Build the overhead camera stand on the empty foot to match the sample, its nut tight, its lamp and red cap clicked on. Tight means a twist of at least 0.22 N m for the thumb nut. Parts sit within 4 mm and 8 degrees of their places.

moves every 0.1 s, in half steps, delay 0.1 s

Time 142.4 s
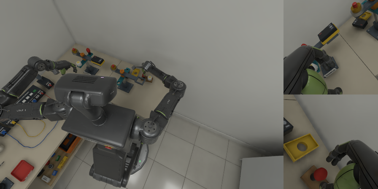C561 R500732438499600499493501600042t515518624i524575626m507574626r490540566l478539559e550667355 L371681395501600501451501413045t515484624i524423625m506423625r490460566l478461559e322648311

R501538498i500494500m500495500e489514503
R501526498t500504500m500496500
R502516497501500498500t500504500i500496500m500496500
R502508497t500504500i500495500m500495500
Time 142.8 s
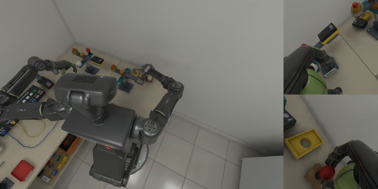C561 R499740438499600499492501600031t515522624i524568626m507568625r490540566l478539559e548670355 L371681395501600501451501413045t515484624i524423625m506423625r490460566l478461559e322647311

Rt500504500i500495500
R501498498t500501500i500499500m499500500
Rt501511497i499496498m499496498r500500499l501500499
Rt502521494i498491497m499491496r500500497l501500497
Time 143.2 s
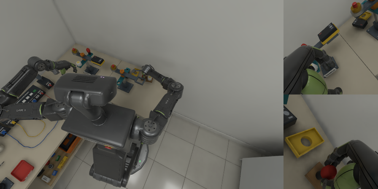C561 R499741438500600499492501600026t515524625i524564626m506565625r490540566l478539559e548671355 L371681395501600501451501413045t515484624i524423625m506423625r490460566l478461559e322648311

Rt502528490i498486495m500487494
Rt502526491m500488495r500500497l501500497
Rt502526491i498485495m500487495r500500497l501500498
R501492498l500500498
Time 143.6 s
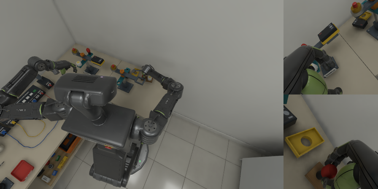C561 R500741438500600499492501600022t515527624i524564625m506564625r490540563l479539556e548671355 L371681395501600501451501413045t515484624i524423625m506423625r490460566l478461559e322648311

R499470497r500500497l500500498
R494444494499498502500
R476422489r500501497l500501498
R458408485e496452511
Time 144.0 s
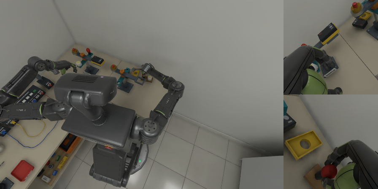C561 R499735437500600499492501600022t515527624i524564625m506564625r491540559l479539554e549668355 L371681396501600501451501413045t515484624i524423625m506423625r490460566l478461559e322648311

R444406482e487450515
R438408479r499501499l500501499e478450520
R436410480
R435412482
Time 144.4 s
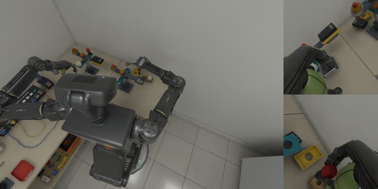C561 R488716434500600499492501600022t515527624i524564625m506564625r490541557l479540552e547658358 L371681395501600501451501413045t515484624i524423625m506423625r490460566l478461559e322648311

R430416486r500501499l500501499
R426422488
R430448493498498499500
R440474496
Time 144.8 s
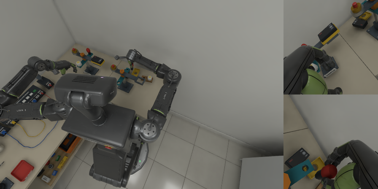C561 R472698432500600499492501600022t515527624i524564625m506564625r490542556l478542551e538649363 L371681395501600501451501413045t515484624i524423625m506423625r490460566l478461559e322648311

R465498497500500500500
R490510497e489498503
R502512497
R504506497
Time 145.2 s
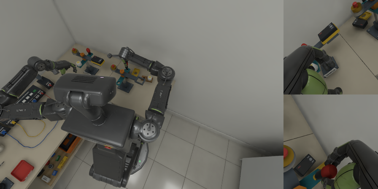C561 R464697432501600498491502600022t515527624i524564625m506564625r490542556l478542551e531648365 L371681396501600501451501413045t515484624i524423625m506423625r490460566l478461559e322648311

hold
hold
hold
R501500498
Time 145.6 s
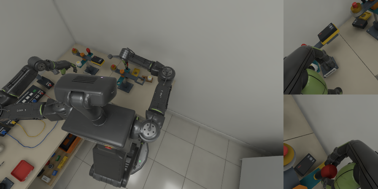C561 R464698432500600498491502600022t515527624i524564625m506564625r490542556l478542551e531648365 L371681395501600501451501413045t515484624i524423625m506423625r490460566l478461559e322648311

R502504497504500497500
R502508497
R502508497501500498500
R502508497
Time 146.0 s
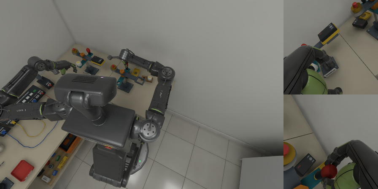C561 R464699432502600500491500600022t515527624i524564625m506564625r490542556l478542551e531649365 L371681395501600501451501413045t515484624i524423625m506423625r490460566l478461559e322648311

R504508497
R503508499
R501506498
R502506497
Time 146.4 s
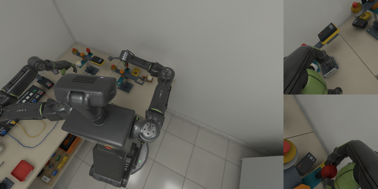C561 R464701432502600499491501600022t515527624i524564625m506564625r490542556l478542551e531650365 L371681395501600501451501413045t515484624i524423625m506423625r490460566l478461559e322648311

R502506497
R504508497
R501508498
R501506498
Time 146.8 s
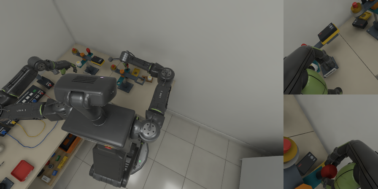C561 R464703432502600500491501600022t515527624i524564625m506564625r490542556l478542551e531651365 L371681395501600501451501413045t515484624i524423625m506423625r490460566l478461559e322648311

hold
hold
R501498498
hold
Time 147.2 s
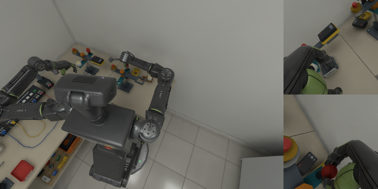C561 R464704432502600500491500600022t515527624i524564625m506564625r490542556l478542551e531651366 L371681395501600501451501413045t515484624i524423625m506423625r490460566l478461559e322648311

hold
hold
Rt501516495i499491497m500492497r500501500
Rt500503500i500499500m500499500r500501500
Rt500498500i500502500m500502500r500499500
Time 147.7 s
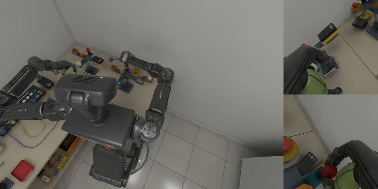C561 R464704432502600500491501600023t515526624i524564625m506564625r490542556l478542551e531651366 L371681395501600501451501413045t515484624i524423625m506423625r490460566l478461559e322648311

Rt500497500i500504500m500504500r500499500
Rt500493500i500509500m500508500r500499501l500499501
Rt500482500i500519500m500519500r500498503
Rt500486500m500516500r500499506l501498505
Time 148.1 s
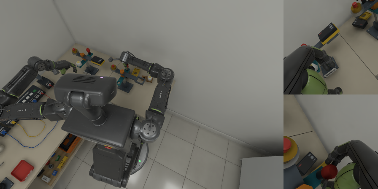C561 R464704432502600499491501600036t515521624i524571625m506571625r490541557l478541551e531651366 L371681395501600501451501413045t515484624i524423625m506423625r490460566l478461559e322648311

Ri500509500m500509500l501499503
Rm500502500r500500503l501499505
Rr500500502l500499504
R504490497r500500502l500499504
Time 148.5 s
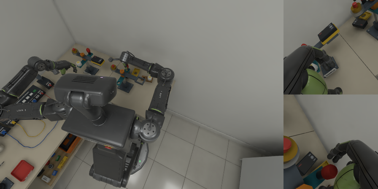C561 R464704432502600500491501600061t515509624i524584625m506584625r490540562l479539557e531651366 L371681395501600501451501413045t515484624i524423625m506423625r490460566l478461559e322648311

R509474496500496500500t500501500r500500502l500500502
R523472497500490500500r500500502
R553500500500476500500r500500502
R577532502499466502500
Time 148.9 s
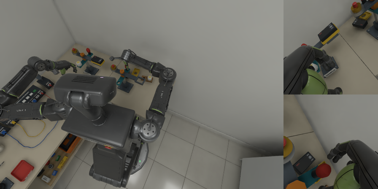C561 R467700432502600500485501599060t515509624i524584625m506584625r490540565l478539559e533650365 L371681395501600501451501413045t515484624i524423625m506423625r490460566l478461559e322648311

R589552502501462503500
R588558503501462503500e563536465
R586560502499462502500
R583560503500462500500
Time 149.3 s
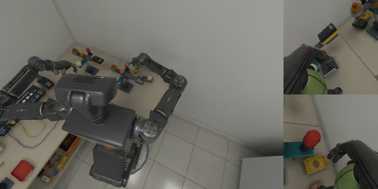C561 R486712433501600499458501591060t515509624i524584625m506584625r490540566l479539559e548657357 L372681395501600501450501413045t515484624i524423625m506423625r490460566l478461559e322648311

R583562503500462500500
R586562502500462500500
R588564503502462501500
R577560502502466501500
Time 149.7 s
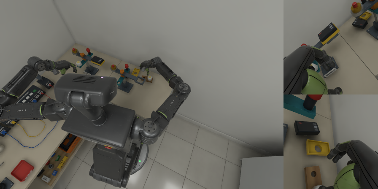C561 R504725434500600499435501576060t515509624i524584625m506584625r490540566l479539559e555666351 L371681395501600501451501413045t515484624i524423625m506423625r490460566l478461559e322648311

R551550499500476500500
R526536499500486500500
R510516499
R503502499501498498500
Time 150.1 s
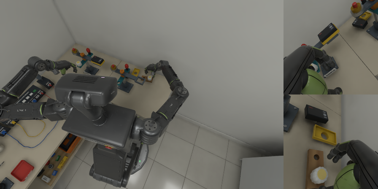C561 R513736434499600499424500565060t515509624i524584625m506584625r490540566l479539559e554675350 L371681395501600501451501413045t515484624i524423625m506423625r490460566l478461559e322648311

hold
R502498497
R502502497t500506500i500495500m500495500
R501518498
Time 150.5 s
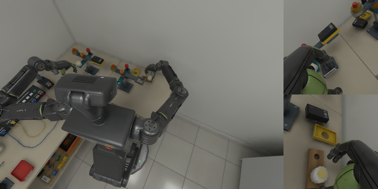C561 R513736434500600499424501565060t515509624i524584625m506584625r490540566l479539559e554675350 L371681395501600501451501413045t515484624i524423625m506423625r490460566l478461559e322648311

R499532497t500505500i500495500m500495500
R499538497501500498500t500504500i500495500m500495500
R499534497t500504500i500495500m500495500e490510506
R501524498t500504500i500495500m500495500
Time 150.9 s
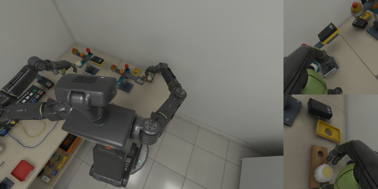C561 R513743434501600499424501565046t515516624i524577625m506577625r490540566l479539559e552678350 L371681395501600501451501413045t515484624i524423625m506423625r490460566l478461559e322648311

R503510499t500504500i500495500m500495500
R501504498t500504500i500495500m500495500
Ri500494500m500495500
Rt500499500i500494500m500501500
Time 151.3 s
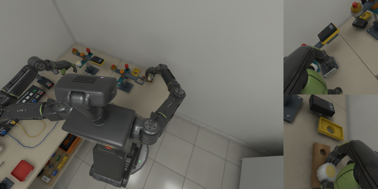C561 R513746434501600500424501565036t515520624i524571626m506571625r490540566l479539559e551679350 L371681395501600501451501413045t515484624i524423625m506423625r490460566l478461559e322648311

Rt501512498i499495498m500495498r500500499
Rt503528492i498488496m499488495r500500497l500500498
Rt504536488i497485495m499484494l501500497
Rt503529491i498486496m500487495r500500497
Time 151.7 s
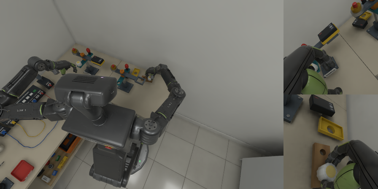C561 R513746434501600499424501565033t515522624i524569625m506570624r490540564l478539558e551679350 L371681395501600501451501413045t515484624i524423625m506423625r490460566l478461559e322648311

Rt503529491i498484496m500486496r500500497l501501497
R499488497t503530490m500485495r500500497
R497466496t503531490r500500497l500500498
R489442491t504532489i497483495m500484494r500500497l500500498
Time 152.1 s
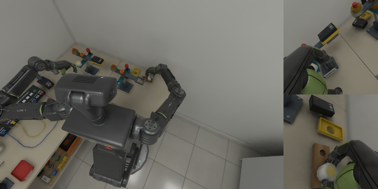C561 R513744434501600499424501565032t515522624i524569625m506570625r490540560l479540555e552679350 L371681395501600501451501413045t515484624i524423625m506423625r490460566l478461559e322648311

R470422483500504500500t504533489l500500498
R455414475500506500500t504537486i497481494m499482493r500501498l500501498
R444414469500508500500t505540484i497479493m499480492
R441418467499510502500r499501499l500501499e511450504
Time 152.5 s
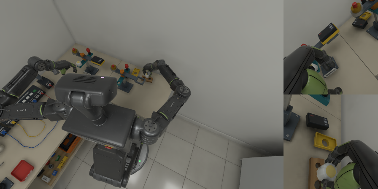C561 R506728430501600500426501567032t514523624i524569625m506569625r491541558l479540552e556671349 L371681395501600501451501413045t515484624i524423625m506423625r490460566l478461559e322648311

R438420467499510502500r499501499l500501499e506446506
R439420466500508500500
R439420466498508499500
R439418466497510501500r500502499
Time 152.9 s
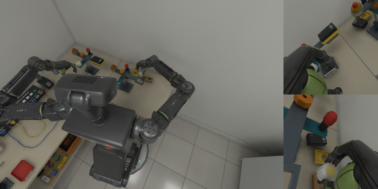C561 R492711424501600500431501572032t514523624i524569625m506569625r490542557l478542551e558660350 L371681395501600501451501413045t515484624i524423625m506423625r490460566l478461559e322648311

R439418466499510502500
R437422465500510500500
R435430461500512500500
R427446454500516500500e466450520
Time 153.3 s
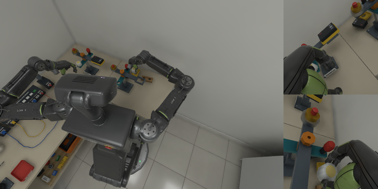C561 R478694417502600499437502577032t514523624i524569625m506569625r490543556l478542551e555651353 L371681395501600501451501413045t515484624i524423625m506423625r490460566l478461559e322648311

R423474445500522500500
R420500439500528500500
R419518441500530500500
R423528450500530500500
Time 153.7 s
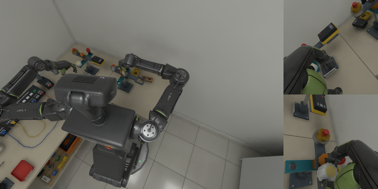C561 R461691405502600499451502587032t514523624i524569625m506569625r490543556l478542551e547642357 L371681395501600501451501413045t515484624i524423625m506423625r490460566l478461559e322648311

R435544464500524500500
R455550477499518502500
R479538488
R497520496
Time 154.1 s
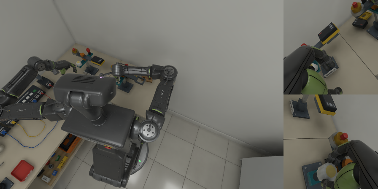C561 R448700399502600499466502594032t514523624i524569625m506569625r490543556l478542551e534645364 L371681395501600501451501413045t515484624i524423625m506423625r490460566l478461559e322648311

R504510497500500500500
hold
hold
R501498498
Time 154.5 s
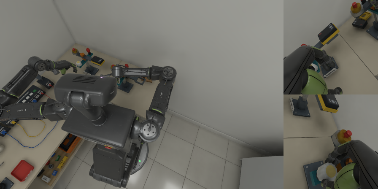C561 R449703399502600498466502594032t514523624i524569625m506569625r490543556l478542551e533647365 L371681395501600501450501413045t515484624i524423625m506423625r490460566l478461559e322648311

hold
hold
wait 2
R504500497
R506502497501500503500
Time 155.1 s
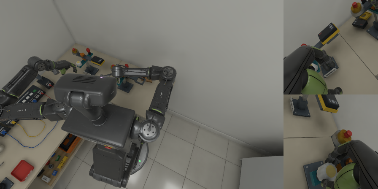C561 R449703399502600498466502594032t514523624i524569625m506569625r490543556l478542551e533647365 L371681395501600501451501413045t515484624i524423625m506423625r490460566l478461559e322648311

R506502497
R504502497
R502504497
R502506497
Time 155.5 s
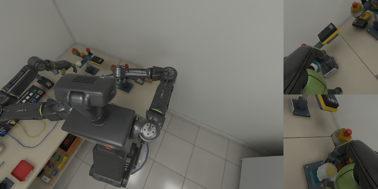C561 R449704399501600499466502594032t514523624i524569625m506569625r490543556l478542551e534648364 L371681395501600501451501413045t515484624i524423625m506423625r490460566l478461559e322648311

R501506498
R501506498
R502508497
R502508497
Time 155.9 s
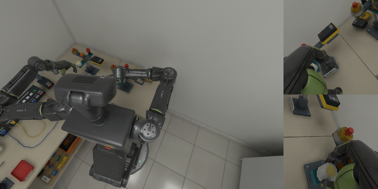C561 R449705399501600499466502594032t514523624i524569625m506569625r490543556l478542551e534649364 L371681395501600501451501413045t515484624i524423625m506423625r490460566l478461559e322648311

R501506498
R501506498e495496502
R502508497
R502506497
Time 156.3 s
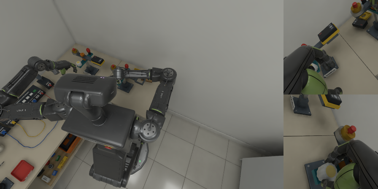C561 R449708399501600499466502594032t514523624i524569625m506569625r490543556l478542551e534650364 L371681395501600501451501413045t515484624i524423625m506423625r490460566l478461559e322648311

R502506497
R501498498500500500500
hold
hold
